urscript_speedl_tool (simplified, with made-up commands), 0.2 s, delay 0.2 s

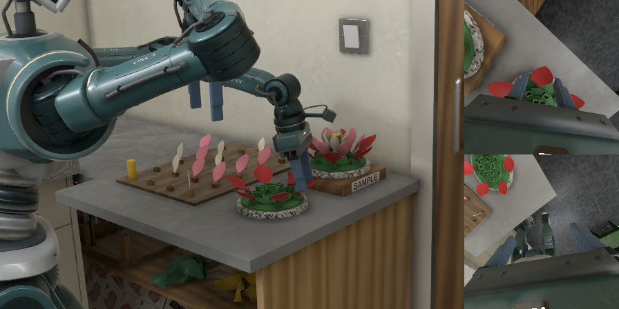R -69 324 1418, 0 100 0, 36 0 -93, 110. L 128 546 1613, 19 98 -6, -33 1 -95, 50. Base. Camera 1472, -2 28 96, 100 6 0

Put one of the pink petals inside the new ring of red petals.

right: speedl(in_tool([0.000, 0.000, 0.000, 0.00, 0.00, 0.00]), a=5)
right: rq_move(0)
left: speedl(in_tool([-0.177, -0.132, -0.103, 0.15, -0.16, -0.83]), a=5)
left: rq_move(139)
set_base([0.000, 0.000, 0.00])
